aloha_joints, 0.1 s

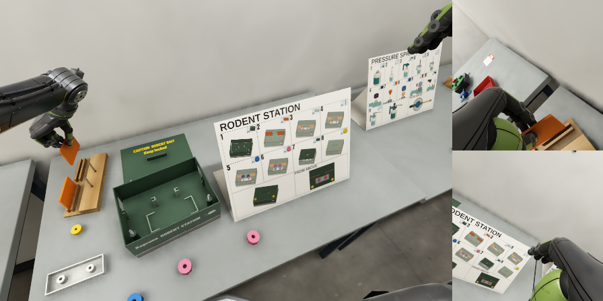R joints 15 99 37 118 104 -99 33, 319 -375 477, 0 0 -100, 100 0 0, 96, tips 15 -12 123, 21 106 124, 4 106 125, -13 107 122, -28 104 102. L joints 92 26 -114 51 70 -88 115, 627 364 150, 1 3 -100, -6 -100 -3, 0, tips 15 -38 124, 23 -53 125, 6 -53 125, -10 -41 57, -22 -41 52. Torso joints 461. Base. Camera 100 -16 627, 64 -13 -76, -20 -98 0
[1.608, 0.458, -1.995, 0.893, 1.223, -1.533, 2.012, 0.00, 0.015, -0.038, 0.124, 0.023, -0.053, 0.125, 0.006, -0.053, 0.125, -0.010, -0.041, 0.057, -0.022, -0.041, 0.052, 0.263, 1.723, 0.641, 2.055, 1.818, -1.726, 0.579, 1.00, 0.015, -0.012, 0.123, 0.021, 0.106, 0.124, 0.004, 0.106, 0.125, -0.013, 0.107, 0.122, -0.028, 0.104, 0.102, 0.461, 0.000, 0.000, 0.000]

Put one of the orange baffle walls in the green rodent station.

[1.681, 0.473, -1.998, 1.112, 1.172, -1.597, 2.056, 0.00, 0.017, -0.052, 0.119, 0.022, -0.046, 0.122, 0.005, -0.046, 0.121, -0.010, -0.043, 0.056, -0.021, -0.041, 0.052, 0.263, 1.723, 0.641, 2.055, 1.817, -1.725, 0.579, 1.00, 0.015, -0.012, 0.123, 0.021, 0.106, 0.124, 0.004, 0.106, 0.125, -0.013, 0.107, 0.122, -0.028, 0.104, 0.102, 0.461, 0.000, 0.000, 0.000]
